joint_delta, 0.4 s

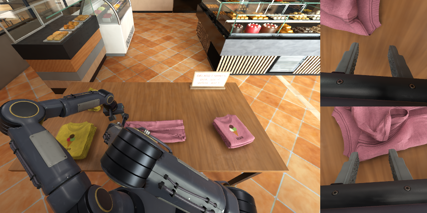R joints -75 72 -30 87 -12 30 78, 422 183 917, 45 -4 -89, -15 -99 -3, 47. L joints 34 52 39 88 -61 51 -141, 560 269 906, 16 -7 -98, -15 98 -9, 47. Torso joints 582. Base. Head 0 49. Camera 51 3 1593, 66 0 -75, 0 -100 0

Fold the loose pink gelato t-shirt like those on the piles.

R504616519359482541477500 L475548467498435447488500 B500500500 E501500
